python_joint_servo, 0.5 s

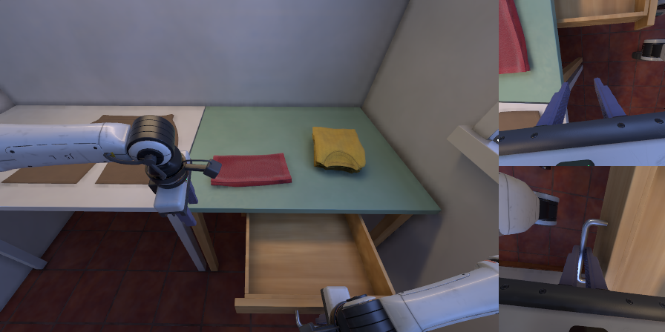R joints 64 44 -126 130 -147 68 13, 220 -181 713, 7 0 -100, 100 5 7, 12. L joints 90 45 -97 120 -102 83 -6, 415 168 922, 14 2 -99, -98 -14 -14, 50. Torso joints 389. Base. Head 3 45. Camera 151 4 1361, 71 4 -71, 5 -100 0
right.servo_j([1.124, 0.773, -2.199, 2.277, -2.574, 1.190, 0.225])
right.gripper.move(0.012)
left.servo_j([1.570, 0.788, -1.694, 2.092, -1.772, 1.445, -0.109])
left.gripper.move(0.050)
torso.move(0.389)
base.move(0.000, 0.000, 0.000)
head.move(0.052, 0.787)

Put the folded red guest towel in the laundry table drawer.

right.servo_j([1.125, 0.775, -2.198, 2.285, -2.574, 1.196, 0.227])
right.gripper.move(0.022)
head.move(0.053, 0.788)
